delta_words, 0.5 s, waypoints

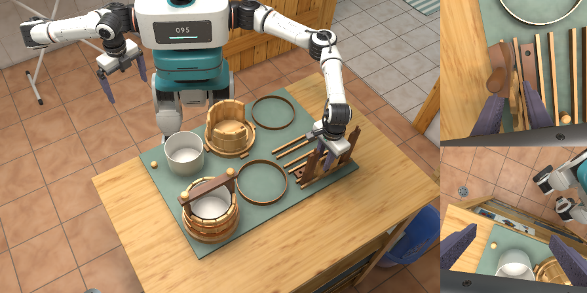R -339 1002 972, 0 100 0, 71 0 70, 128. L 328 1179 774, 0 100 0, -51 0 86, 33. Base. Camera 1282, -2 81 58, 100 2 0

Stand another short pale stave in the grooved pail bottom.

R right 0 L down 6 tipaway 0 close 33 B500500500
